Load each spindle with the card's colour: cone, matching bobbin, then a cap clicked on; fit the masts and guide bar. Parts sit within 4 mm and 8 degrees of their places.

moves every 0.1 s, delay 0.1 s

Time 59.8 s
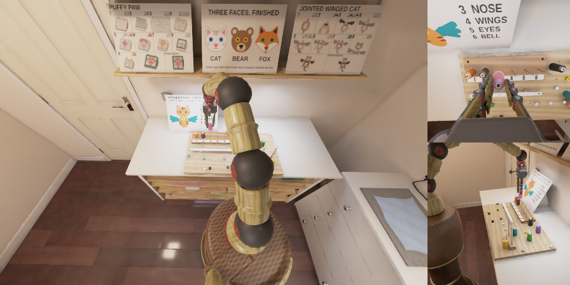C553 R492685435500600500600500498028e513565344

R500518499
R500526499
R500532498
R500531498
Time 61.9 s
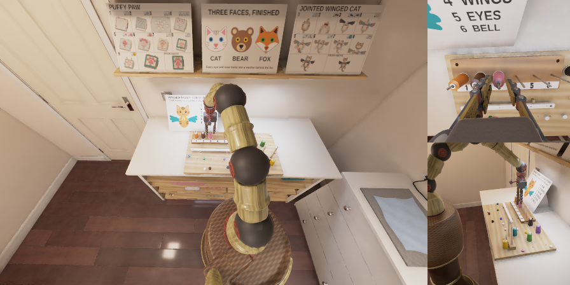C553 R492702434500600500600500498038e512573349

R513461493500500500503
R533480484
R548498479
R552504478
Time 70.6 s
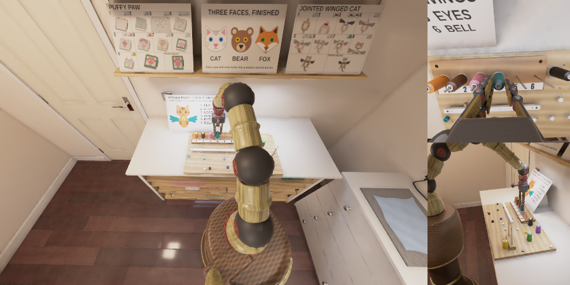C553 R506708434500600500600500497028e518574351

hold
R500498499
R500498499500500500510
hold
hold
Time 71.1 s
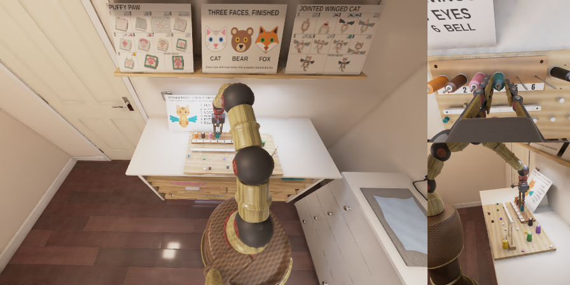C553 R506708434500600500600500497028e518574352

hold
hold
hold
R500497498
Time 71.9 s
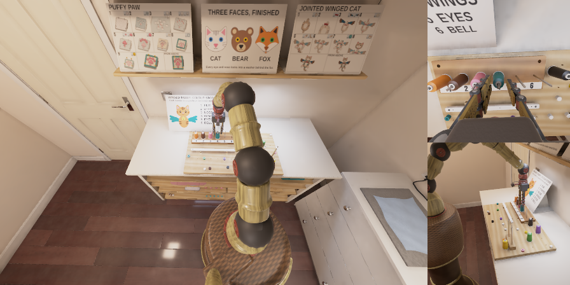C553 R506704434500600500600500497038e519572350

R528468499
R544481499
R553492500
R555496501
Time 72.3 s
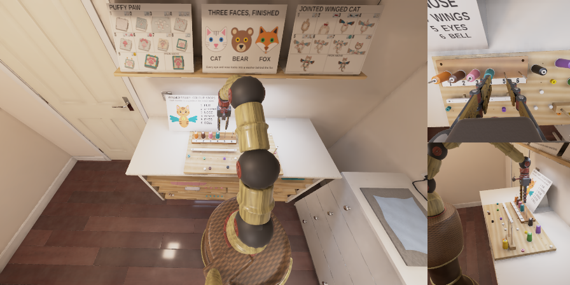C553 R521691434500600501600500497038e528565346

R554499501
R552501500
R546509499
R538517498
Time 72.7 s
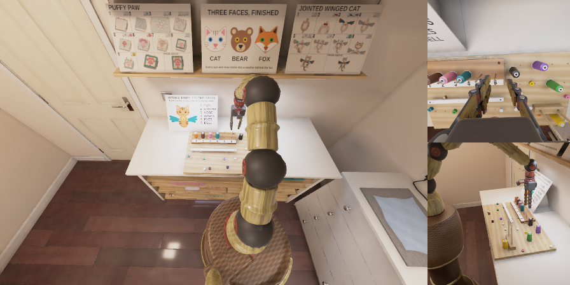C553 R541692435499600500600501497041e536566346

R524522498
R512521499
R504515498
R501508498
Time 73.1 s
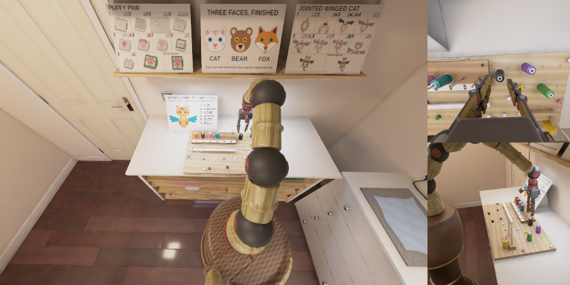C553 R552701435500600500600500498041e541571349

R500503498
R500502498500500500500
hold
hold
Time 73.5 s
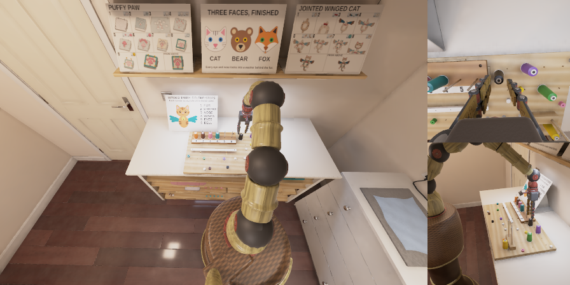C553 R553704435500600500600500498041e542572350

hold
hold
R499504498
R500511498
R500516498
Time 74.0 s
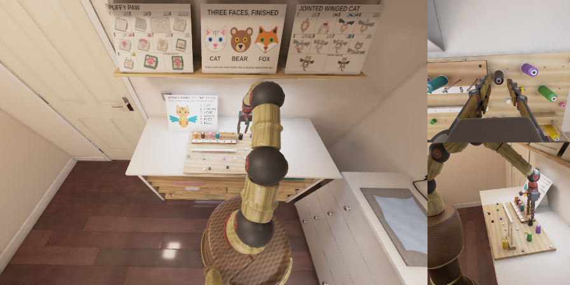C553 R553705435500600500600500498041e542573351

R500515498
R500512498
R500507498
R500502498
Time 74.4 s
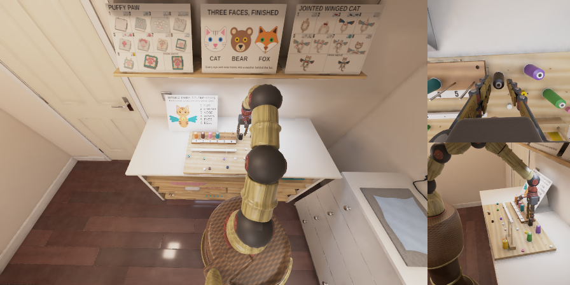C553 R553712434500600500600500498041e542577353

hold
hold
R499498498500500500460
hold
hold
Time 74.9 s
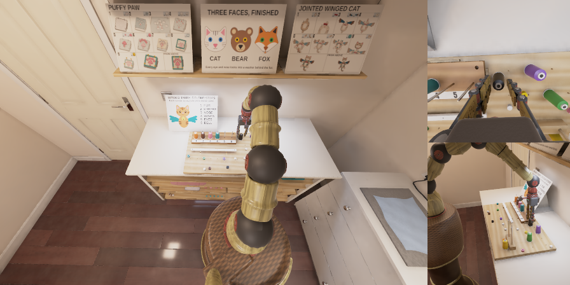C553 R553713434500600500600500498041e542577353

hold
hold
hold
hold
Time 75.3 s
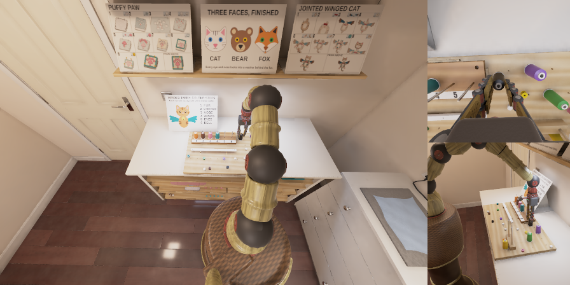C553 R553713434500600500600500498029e542577353

hold
hold
hold
R500494499
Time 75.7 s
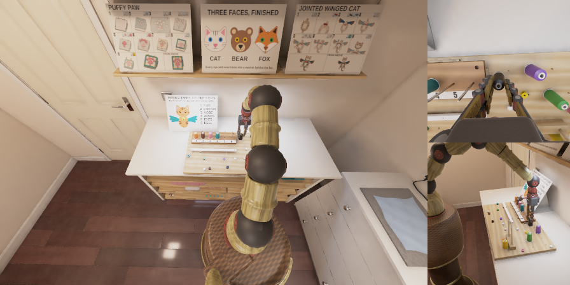C553 R553713434500600500600500498028e542577353

R500487499
R500476499
R499465498
R496456499
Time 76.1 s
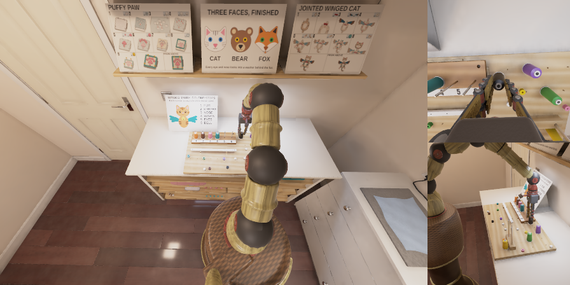C553 R553707434500600500600500498028e542575351

R491451499
R482455498
R471462498
R461472498
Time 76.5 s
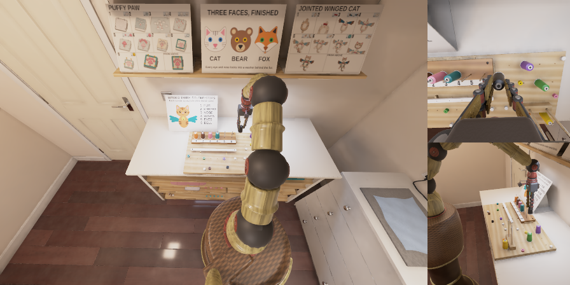C553 R547688434500600500600500497028e539565345

R455481498
R455490497
R460494498
R468499497
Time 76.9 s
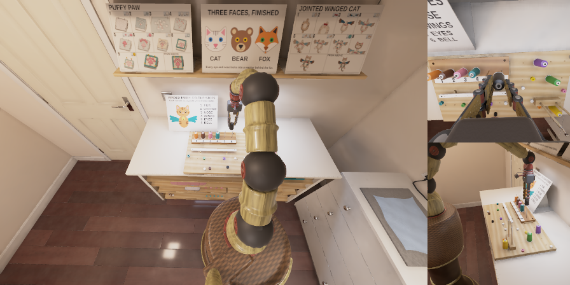C553 R529681434501600500600499497028e531561342

R478503497
R487505498
R493505499
R497504499
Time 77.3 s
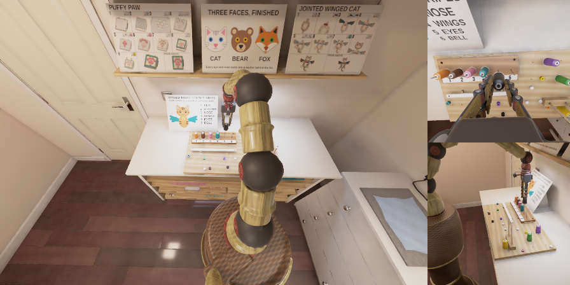C553 R521683434500600500600500498028e527561343

R499502498
hold
hold
hold
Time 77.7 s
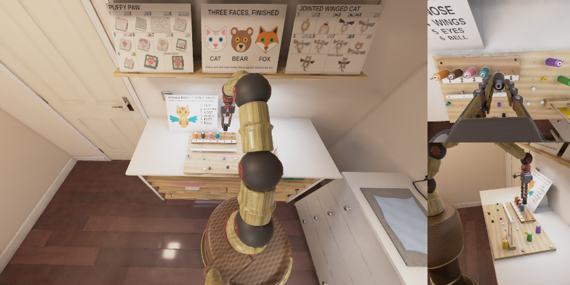C553 R520685434500600500600500498028e526562343

R499504498
R499510498
R499515499
R500518499
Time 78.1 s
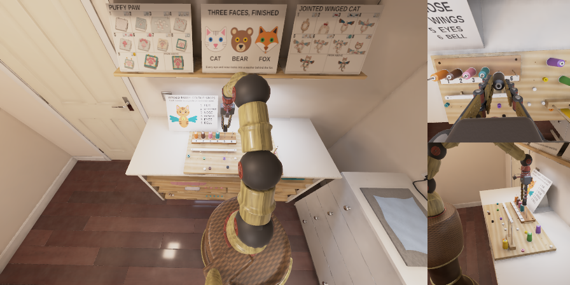C553 R520689434500600500600500498028e526564345

R500526498
R500532498
R500531498
R500525499
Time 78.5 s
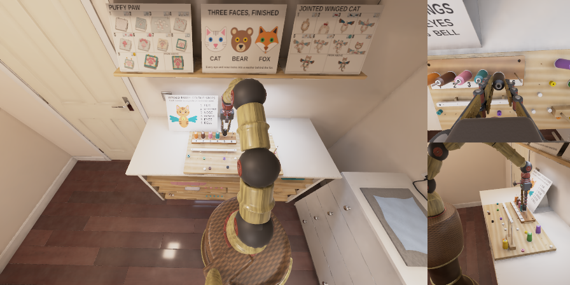C553 R520701434500600499600500497028e526569348

R500516498
R499510498
R499504498
hold
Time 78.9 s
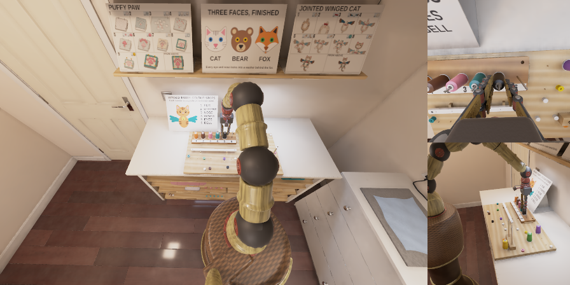C553 R520708434500600500600500497028e526573351

hold
R500498498500500500510
hold
hold
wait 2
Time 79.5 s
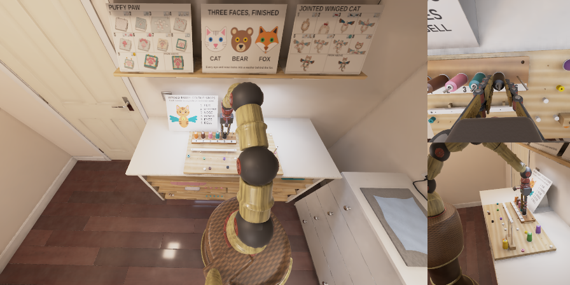C553 R520708434500600500600500498029e526574351

hold
R500494499
R500486499
R501474498
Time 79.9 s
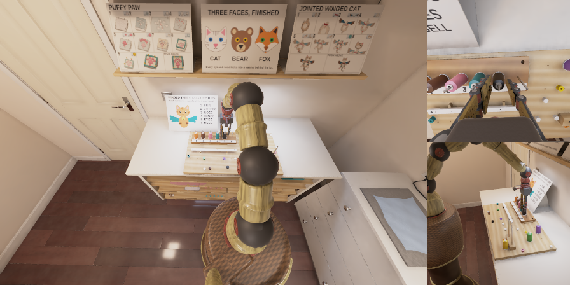C553 R520708434500600500600500498038e526573351

R503463496
R512460490500500500503
R525465481
R536475473
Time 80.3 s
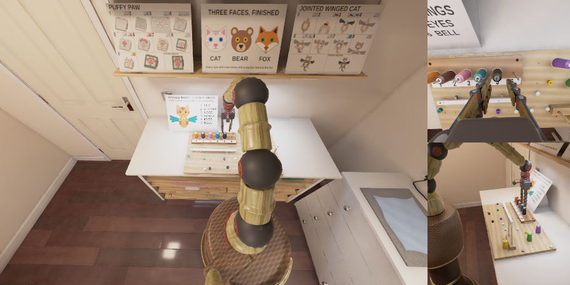C553 R524693431500600500600500498038e529562342

R540481471500500500500
R541485470
R541486470
R541486470
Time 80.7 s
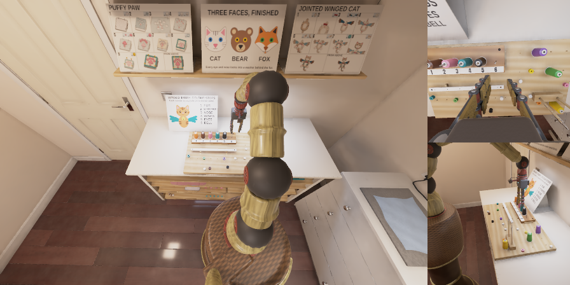C553 R539686421499600501600501498041e535556334

R541486470
R541486469
R541486469
R542485469
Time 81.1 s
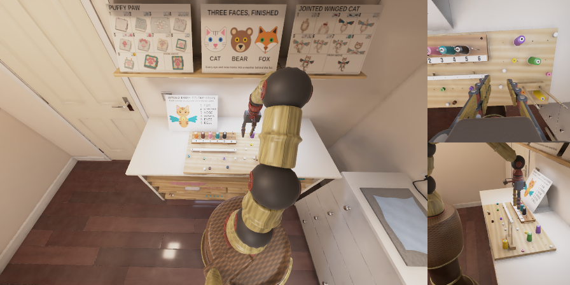C553 R557681408499600501600501498041e542549324

R542486470
R542486470
R541486469
R542487469
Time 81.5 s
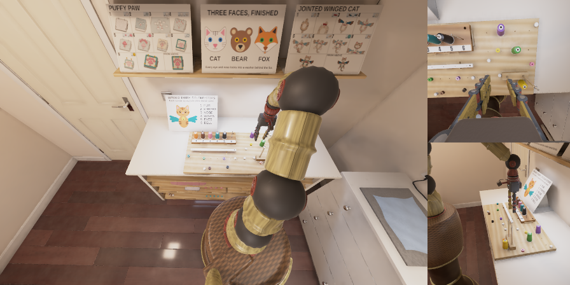C553 R575675395499600501600501498041e547544315

R542489469
R540499471
R537513474
R527531479
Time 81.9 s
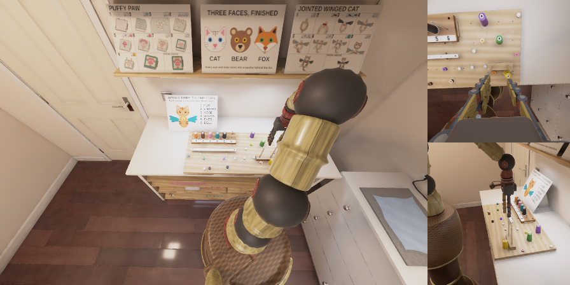C553 R594672382499600501600501498041e554542308

R515543488
R506547494
R501545497
R499538498
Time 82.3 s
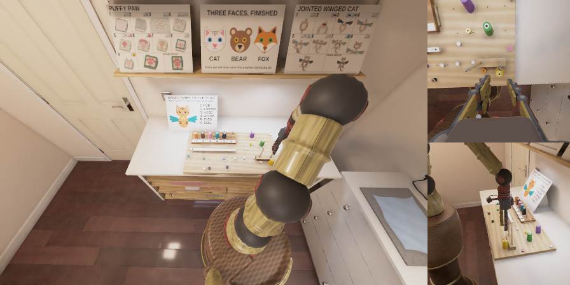C553 R600691377500600500600500498041e561550315

R499528498
R499519498
R500511499
R500506499
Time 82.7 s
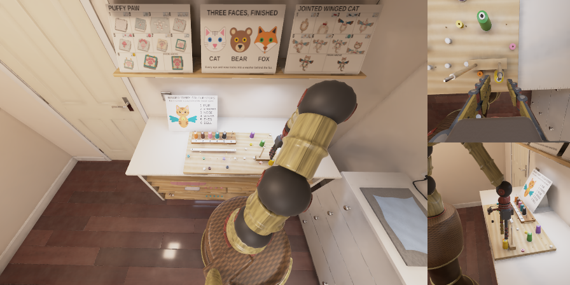C553 R600702377500600500600500498041e563554319

R500503499
hold
hold
hold
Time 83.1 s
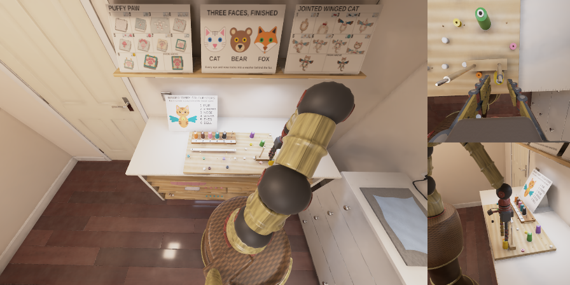C553 R601704377500600500600500498041e564555320

R500505497
R500511496
R500516496
R500516498
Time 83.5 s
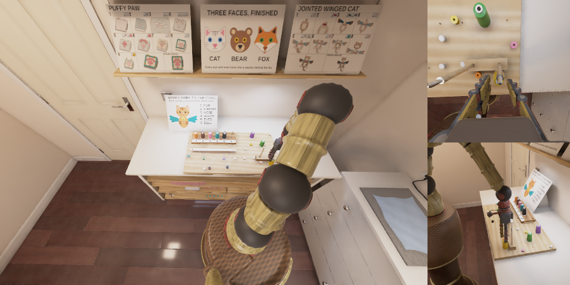C553 R601709376500600500600500498041e566558322

R499512499
R499507499
R499503498
hold
